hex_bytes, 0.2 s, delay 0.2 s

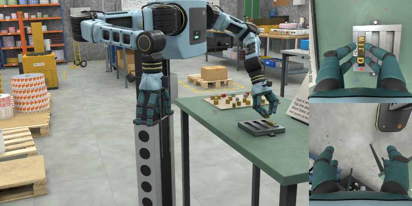R -13 299 1000, 0 100 0, 46 0 89, 112, tips 19 -66 131, 19 66 131, -19 66 131, -19 -66 131. L 478 436 1436, 22 90 -38, -96 13 -26, 15, tips 19 15 131, 19 -16 131, -19 -16 131, -19 16 131. Base. Camera 1369, -1 25 97, 100 4 0

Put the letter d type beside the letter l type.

8008008008008008000008008008008008008008008008008008008007E2809840800800800DD1800800800800800800800800800800800800800800800
